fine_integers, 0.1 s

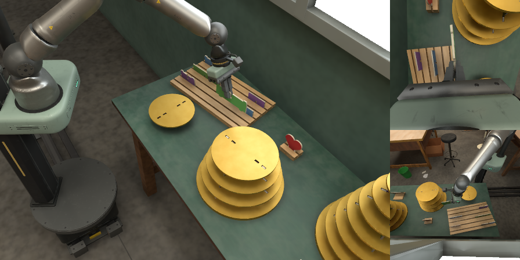R 715 -14 173, 23 -25 -94, -74 -67 -1, 4. Base. Camera 563 -940 1054, 2 65 -76, 100 -3 0
71452,-1351,17263,27087,-12106,4805,422,0,0,0

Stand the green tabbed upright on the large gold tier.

71752,-4749,21160,26950,-12169,4832,0,3,-4,-1
